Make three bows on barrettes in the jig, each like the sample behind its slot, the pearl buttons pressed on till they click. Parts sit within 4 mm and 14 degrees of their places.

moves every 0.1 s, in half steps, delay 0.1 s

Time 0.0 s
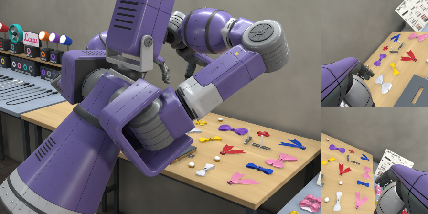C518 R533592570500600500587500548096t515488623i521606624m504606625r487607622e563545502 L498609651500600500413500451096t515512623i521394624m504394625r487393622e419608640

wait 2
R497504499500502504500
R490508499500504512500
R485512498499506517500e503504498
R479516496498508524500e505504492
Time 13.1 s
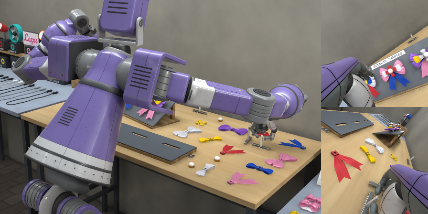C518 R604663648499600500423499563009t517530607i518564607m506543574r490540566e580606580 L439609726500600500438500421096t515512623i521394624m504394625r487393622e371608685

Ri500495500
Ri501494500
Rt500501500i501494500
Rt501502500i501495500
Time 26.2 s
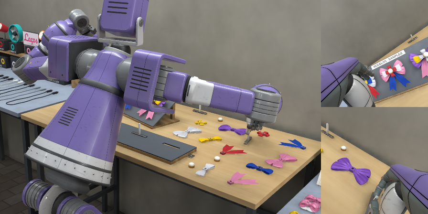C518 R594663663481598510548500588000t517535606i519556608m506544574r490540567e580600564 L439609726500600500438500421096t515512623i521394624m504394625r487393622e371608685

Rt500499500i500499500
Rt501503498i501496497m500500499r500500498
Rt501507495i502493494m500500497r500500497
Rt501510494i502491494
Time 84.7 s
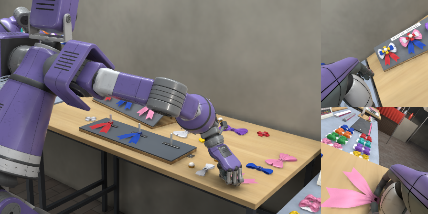C518 R563671573507600505558500419005t517531607i518559608m506543573r490540565e508587536 L380609733500600500439500421096t515512623i521394624m504394625r487393622e312608692

R496452505500492500500
R491438512500484500500e481482476
R486430523502468499500e473476470
R479434531502454499500e467466468
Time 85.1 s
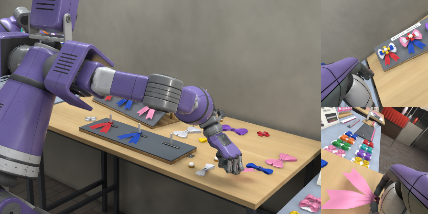C518 R561659576507600506568500427005t517531607i518559608m506543573r490540565e504583532 L380609733500600500439500421096t515512623i521394624m504394625r487393622e312608692

R473444537502444499500e465462469
R470454544502436499500e464466471
R470462546504434500500
R468470547503432501500
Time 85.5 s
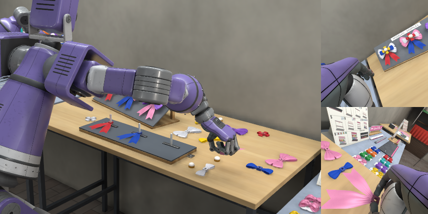C518 R555648585504599510593500464005t517531607i518559608m506543573r490540565e496575526 L380609733500600500439500421096t515512623i521394624m504394625r487393622e312608692

R468476547503432501500
R468480547504432500500
R470482546504432500500
R470486546503432501500
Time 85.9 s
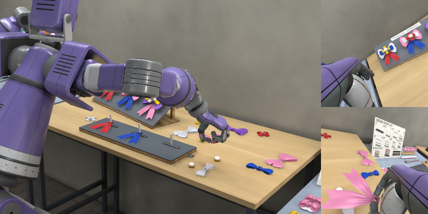C518 R549644594499599512600500507005t517531607i518559608m506543573r490540565e492571523 L380609733500600500439500421096t515512623i521394624m504394625r487393622e312608692

R470488546504432502500e493488500
R471490548504432502500e502494503
R471492548504432502500e511500507
R471494548504432502500
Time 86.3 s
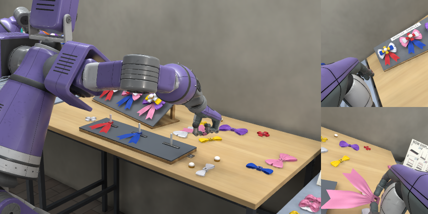C518 R542642604492599512584500555005t517531607i518559608m506543573r490540565e490569523 L380608733500600500439500421096t515512623i521394624m504394625r487393622e312608693

R471496548504432502500
R469496549501432502500
R467496550501432502500
R466498548502430503500
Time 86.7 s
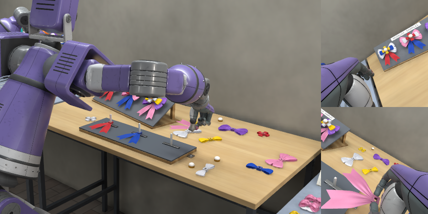C518 R535641614485599508548500588005t517531607i518559608m506543573r490540565e495572526 L380609733500600500439500421096t515512623i521394624m504394625r487393622e312608692

R467498550502430503500
R467500550501430502500
R469502549499432503500
R467500550499430503500
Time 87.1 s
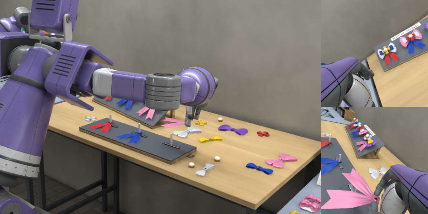C518 R528640624481598500499500600005t517531607i518559608m506543573r490540565e505583534 L380609733500600500439500421096t515512623i521394624m504394625r487393622e312608692

R467502550499432503500
R468504547499434503500
R468508547499434503500
R468514547497436502500e532542595
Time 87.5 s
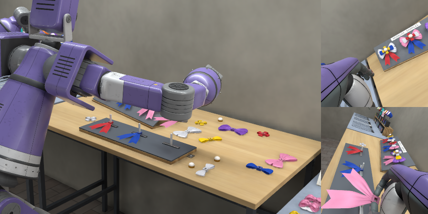C518 R521641634482598490450499587005t517531607i518559608m506543573r490540565e515594550 L380609733500600500439500421096t515512623i521394624m504394625r487393622e312608692

R474524542497446502500e522530583
R481530530498460501500
R489532516500476500500
R494530506500490500500
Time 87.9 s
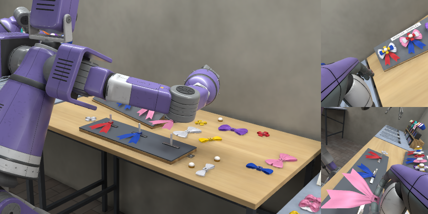C518 R516647642486597483422500563005t517531607i518559608m506543573r490540565e521603569 L380609733500600500439500421096t515512623i521394624m504394625r487393622e312608693

R498520501
hold
R500500500
hold
